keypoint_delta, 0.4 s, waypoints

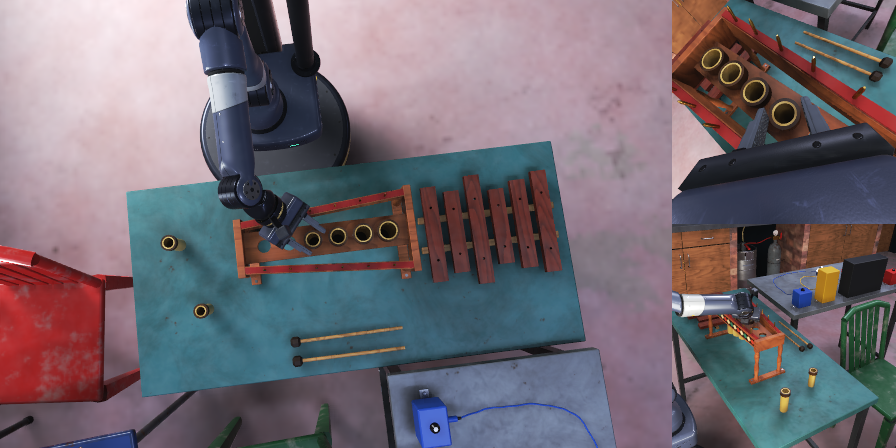R -50 1105 85, 62 69 -38, -53 1 -85, 49. Base. Camera 1306, 0 99 11, 100 0 0

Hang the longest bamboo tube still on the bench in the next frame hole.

R500488500497499496501499503 B500500500
